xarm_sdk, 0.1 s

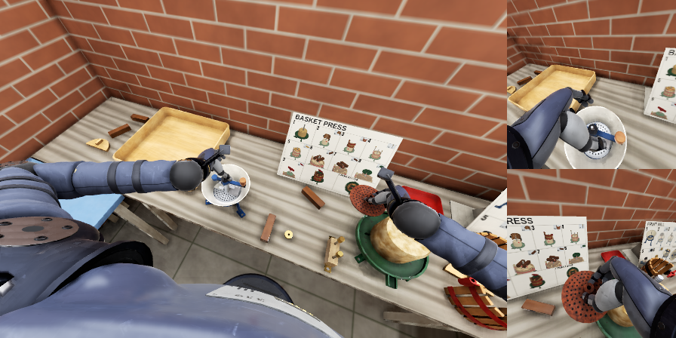R 487 -255 998, 29 30 -91, 72 -70 0, 7, tips 16 32 124, 16 62 125, 7 45 63, -10 43 56, -22 41 51. L 450 225 1012, 30 -36 -89, -78 -63 -1, 77, tips 15 -3 125, 23 -94 126, 6 -96 125, -10 -40 66, -21 -39 59. Base. Head 17 55. Camera 118 22 1543, 55 17 -82, 29 -96 0
right.set_servo_cartesian([487.2, -255.0, 998.5, 179.9, -24.9, 46.0])
right.set_gripper_position(60)
right.move_thumb(15.9, 31.9, 124.4)
right.move_index(15.7, 62.5, 125.2)
right.move_middle(6.5, 44.8, 62.9)
right.move_ring(-9.7, 42.7, 56.2)
right.move_little(-21.6, 41.4, 51.0)
left.set_servo_cartesian([450.2, 225.2, 1012.1, -179.6, -27.7, -51.0])
left.set_gripper_position(681)
left.move_thumb(15.0, -3.1, 124.9)
left.move_index(23.2, -94.5, 125.6)
left.move_middle(5.8, -95.5, 125.2)
left.move_ring(-10.0, -40.0, 66.4)
left.move_little(-21.0, -39.5, 59.3)
base.move(0.0, 0.0, 0.0)
head.move(17.0, 55.0)

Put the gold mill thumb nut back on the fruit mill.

right.set_servo_cartesian([487.7, -255.4, 998.5, 180.0, -24.7, 46.1])
right.set_gripper_position(0)
right.move_thumb(17.0, 43.1, 121.3)
right.move_index(17.0, 51.7, 121.8)
right.move_middle(6.5, 44.4, 63.0)
right.move_ring(-9.8, 43.0, 56.1)
right.move_little(-21.1, 41.1, 51.5)
left.set_servo_cartesian([453.8, 180.9, 997.4, -179.5, -23.6, -62.6])
left.set_gripper_position(520)
left.move_thumb(15.0, -13.1, 124.9)
left.move_index(24.2, -83.5, 125.6)
left.move_middle(5.8, -83.5, 125.2)
left.move_ring(-10.1, -39.9, 66.4)
left.move_little(-20.7, -39.5, 59.3)
